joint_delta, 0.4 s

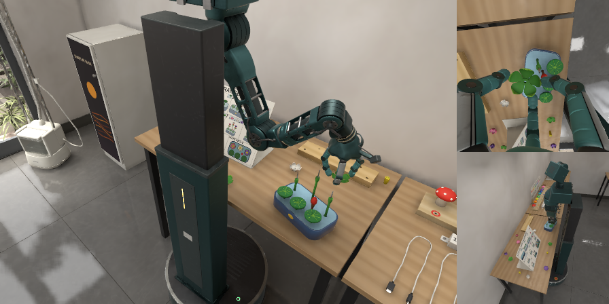R joints 95 22 113 33 -106 143, 100 -418 221, 1 -1 -100, -76 65 -1, 50, tips 0 -53 153, 21 12 153, -20 12 153. Torso joints 759. Base. Camera -672 -555 845, 64 47 -61, 60 -80 1

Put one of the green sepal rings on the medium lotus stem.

R545511492537465458486t500503500i496498499m503498500 B500500500
